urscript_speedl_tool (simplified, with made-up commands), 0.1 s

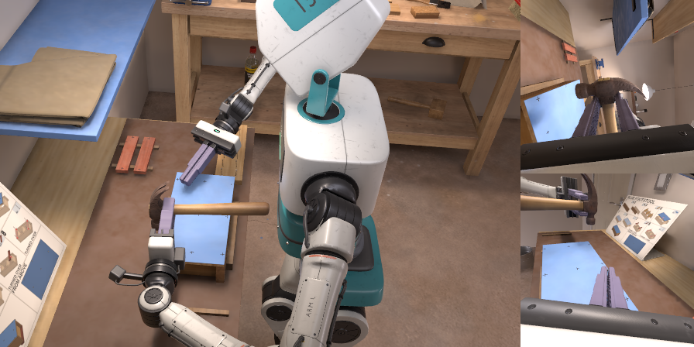R -130 1001 1096, -50 35 -79, -85 1 53, 3. L -146 911 894, -2 0 100, 0 -100 1, 31. Base. Camera 1974, 4 66 75, 100 -6 0

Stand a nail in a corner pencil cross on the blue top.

right: speedl(in_tool([0.025, -0.019, 0.068, 0.00, 0.00, 0.00]), a=5)
right: rq_move(255)
left: speedl(in_tool([0.000, 0.000, 0.000, 0.00, 0.00, 0.00]), a=5)
left: rq_move(255)
set_base([0.000, 0.000, 0.00])
